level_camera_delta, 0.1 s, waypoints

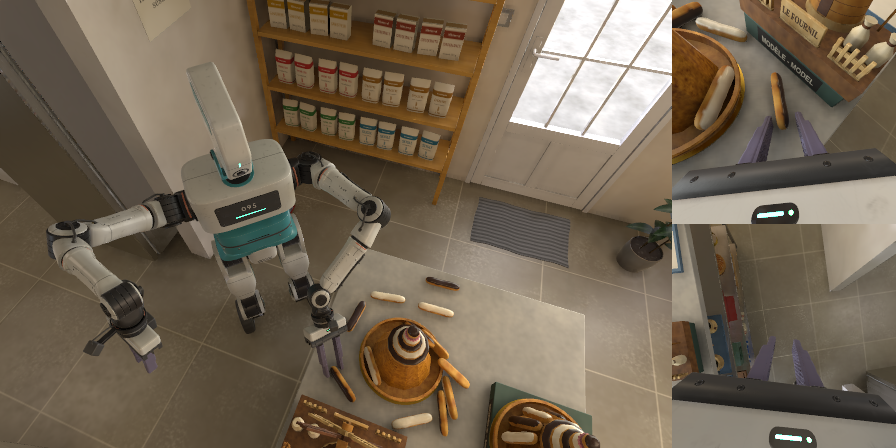R -480 962 262, -15 97 -21, -80 0 60, 32. L -18 1250 318, 16 76 -63, -83 -24 -51, 42. Base. Camera 1276, -1 82 58, 100 1 0

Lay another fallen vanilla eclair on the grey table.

R500500500 L500499499501500499500
